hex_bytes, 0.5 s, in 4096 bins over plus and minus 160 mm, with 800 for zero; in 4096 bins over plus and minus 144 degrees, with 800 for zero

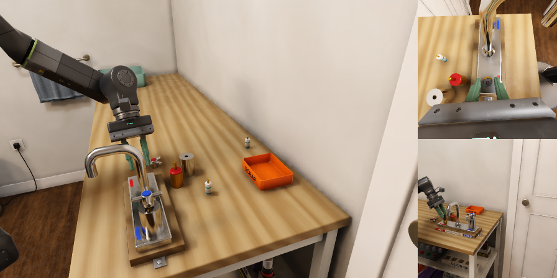R -200 355 597, 21 87 -45, -91 0 -42, 30. Camera 1262, -2 44 90, 100 5 0

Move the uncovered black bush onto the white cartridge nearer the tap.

7FE8037FD7FD7FA7FDE31
